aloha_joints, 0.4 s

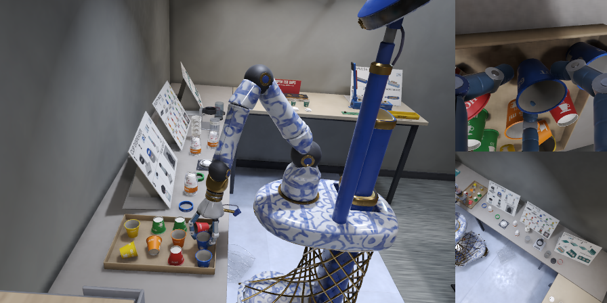R joints 2 32 31 131 -37 11 -2, 406 203 57, 14 23 -96, 47 84 27, 46, tips 0 -29 146, 29 15 146, -29 15 146. Torso joints 545. Base. Camera 358 1111 877, -1 -89 -46, -100 -3 7
[0.043, 0.552, 0.541, 2.278, -0.651, 0.188, -0.028, 0.33, 0.000, -0.029, 0.146, 0.029, 0.015, 0.146, -0.029, 0.015, 0.146, 0.545, 0.000, 0.000, 0.000]

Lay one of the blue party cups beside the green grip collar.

[0.320, 0.469, 0.795, 2.265, -0.456, 0.404, -0.125, 0.22, 0.000, -0.029, 0.146, 0.025, 0.014, 0.146, -0.025, 0.015, 0.146, 0.545, 0.000, 0.000, 0.000]
